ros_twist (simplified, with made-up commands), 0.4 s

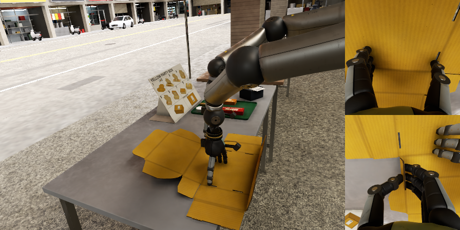R 627 -116 77, 8 0 -100, -4 100 0, 0, tips 0 -5 140, 23 10 145, 0 9 145, -23 9 144. L 564 53 17, 1 0 -100, -4 100 0, 126, tips 0 75 145, 23 -74 146, 0 -74 146, -23 -74 146. Base. Camera 297 830 614, 45 -80 -39, -89 -45 -9

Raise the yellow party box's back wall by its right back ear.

right_twist: {linear: {x: -0.056, y: -0.002, z: 0.006}, angular: {x: 0.03, y: -0.69, z: 0.00}}
right_gripper: {position: 0.000}
right_thumb: {thumb_x: 0.000, thumb_y: 0.002, thumb_z: -0.003}
right_index: {index_x: 0.000, index_y: 0.000, index_z: 0.000}
right_middle: {middle_x: 0.000, middle_y: 0.000, middle_z: 0.000}
right_ring: {ring_x: 0.000, ring_y: 0.000, ring_z: 0.000}
left_twist: {linear: {x: -0.001, y: -0.001, z: 0.000}, angular: {x: 0.00, y: 0.00, z: 0.00}}
left_gripper: {position: 0.117}
left_thumb: {thumb_x: 0.000, thumb_y: 0.000, thumb_z: 0.000}
left_index: {index_x: 0.000, index_y: 0.000, index_z: 0.000}
left_middle: {middle_x: 0.000, middle_y: 0.000, middle_z: 0.000}
left_ring: {ring_x: 0.000, ring_y: 0.000, ring_z: 0.000}
cmd_vel: {linear: {x: 0.000, y: 0.000}, angular: {z: 0.000}}
